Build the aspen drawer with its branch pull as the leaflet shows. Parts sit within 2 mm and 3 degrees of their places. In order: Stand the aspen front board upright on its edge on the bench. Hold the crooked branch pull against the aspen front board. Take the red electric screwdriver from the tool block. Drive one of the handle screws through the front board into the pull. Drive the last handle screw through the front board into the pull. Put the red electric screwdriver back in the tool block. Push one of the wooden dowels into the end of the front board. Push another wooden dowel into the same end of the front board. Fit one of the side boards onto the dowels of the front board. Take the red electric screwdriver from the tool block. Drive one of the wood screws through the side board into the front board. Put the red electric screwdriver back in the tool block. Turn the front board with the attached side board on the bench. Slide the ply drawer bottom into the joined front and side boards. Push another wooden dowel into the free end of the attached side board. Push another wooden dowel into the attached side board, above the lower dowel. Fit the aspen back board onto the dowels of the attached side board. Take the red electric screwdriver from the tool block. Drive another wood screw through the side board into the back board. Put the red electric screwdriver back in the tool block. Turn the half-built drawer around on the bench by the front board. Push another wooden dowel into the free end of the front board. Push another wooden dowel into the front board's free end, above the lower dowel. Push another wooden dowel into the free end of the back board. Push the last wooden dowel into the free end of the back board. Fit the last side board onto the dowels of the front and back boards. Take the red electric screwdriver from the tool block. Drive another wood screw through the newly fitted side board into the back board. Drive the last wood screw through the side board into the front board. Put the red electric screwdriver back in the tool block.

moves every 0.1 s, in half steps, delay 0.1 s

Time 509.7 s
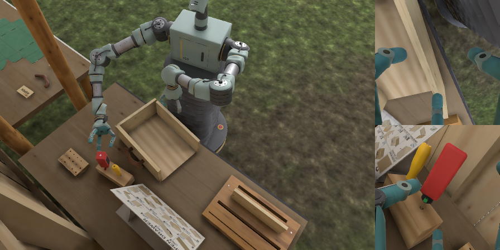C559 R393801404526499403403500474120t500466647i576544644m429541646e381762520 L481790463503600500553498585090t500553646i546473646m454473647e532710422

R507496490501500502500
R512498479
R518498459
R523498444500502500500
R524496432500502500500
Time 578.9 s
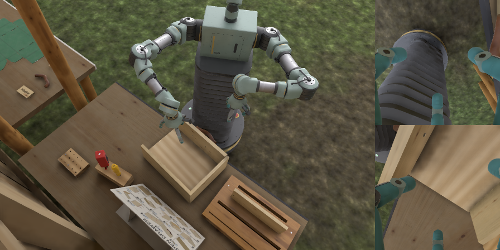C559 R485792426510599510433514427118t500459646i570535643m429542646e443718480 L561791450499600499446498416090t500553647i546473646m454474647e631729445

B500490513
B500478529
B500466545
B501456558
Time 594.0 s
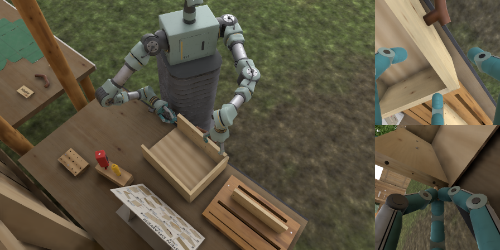C559 R479831463569517430488599512001t500493645i508505646m492505646e390784472 L536795406500600500571500570086t500551647i544474646m456474647e572740467

L491558495t500488500i490506500m510506500
L491586495t500488500i490506500m510506500
L494610498t500488500i490506500m510506500
L498620499t500488500i490506500m511506500
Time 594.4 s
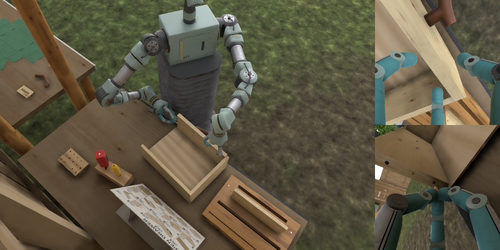C559 R479831463569517430488599512001t500492645i508504646m492505646e390784472 L535804405500600500571500570057t500535647i532481647m468481647e569744467

L499612502t500488500i490506500m511506500
L501596504t500488500i490506500m511506500
L501570504t500488500i489506500m511506500
L501550504t500499500m507504500
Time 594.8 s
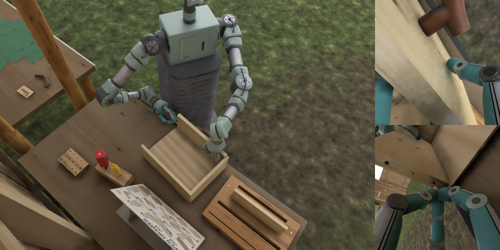C559 R479831463569517430488599512001t500492645i508504646m492505646e390784472 L535820405500600501571499570030t500522647i521488647m480488647e566754468

L499536504t500487493i485509491m515509491
L501530503t500469479i469520473m531520472
L501526503t500457464i461525453m540526451
L501524503t500457463i468525461m532526460
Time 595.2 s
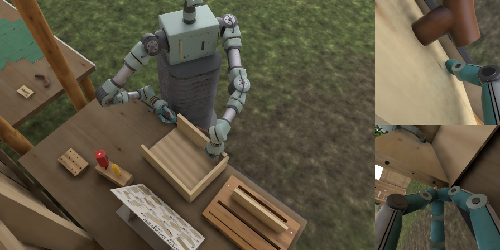C559 R479831464569517430488599512001t500492645i508504646m492505646e390784472 L535826405500600500571499570011t500519646i506491641m495491641e564758469

L501528503499500502500t500457465i466526458m533526457
L501530503i467526459m533526459
hold
Lt500457466
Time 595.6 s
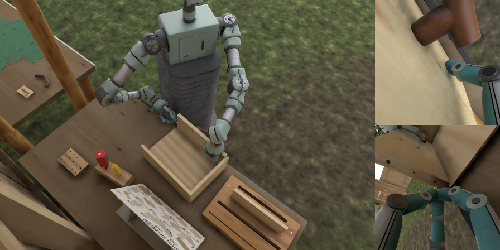C559 R479831464569517430488599512001t500492645i508504646m492505646e390784472 L535826405501600500571500570011t500519645i505491640m496491640e563758469

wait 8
R503498497
R506498496
R508498490i489496494
R510498489
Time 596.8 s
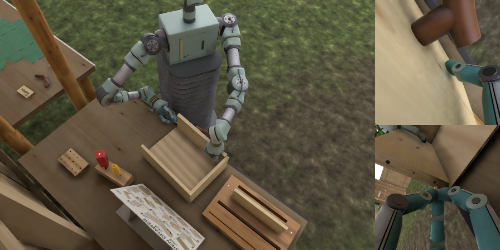C559 R479831464569517430488599512001t500492645i508504646m492505646e390784471 L535826405501600500571500570011t500519645i505491640m496491640e562758468

R510498489
R510498489
R510498491
R508498490
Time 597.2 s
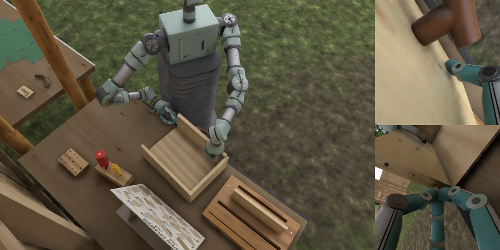C559 R481831462569517430488599512001t500493645i508505646m492505646e390784471 L535826405501600500571500570011t500519645i505491640m496491640e562758468

R510498491
R510498491
R510500491
R510500489
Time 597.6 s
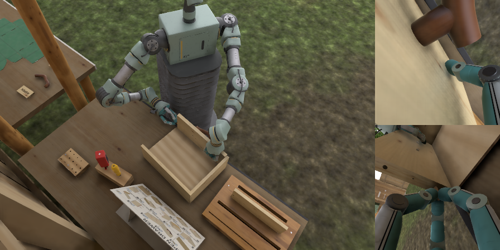C559 R482830461569517430488599512001t500493645i508505646m492505646e391784470 L535826405501600500571500570011t500519645i505491640m496491640e562758468

R513500488
R513502488
R512502490
R510502491
